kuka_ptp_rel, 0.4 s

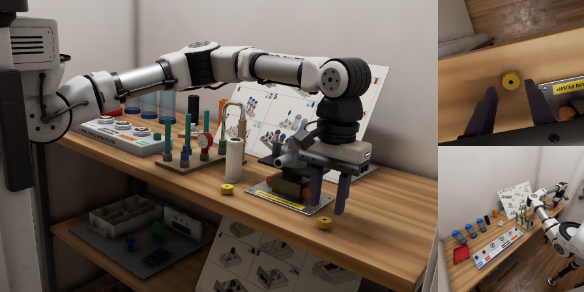R joints 15 104 89 88 77 92 -104, 519 -482 51, 0 0 -100, 0 100 0, 37. Torso joints 549. Base. Camera -127 -758 365, 73 61 -31, 65 -76 5

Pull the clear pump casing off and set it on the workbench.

PTP_REL {A1 0.10, A2 5.19, A3 -5.91, A4 -4.83, A5 -4.46, A6 7.26, A7 2.34}
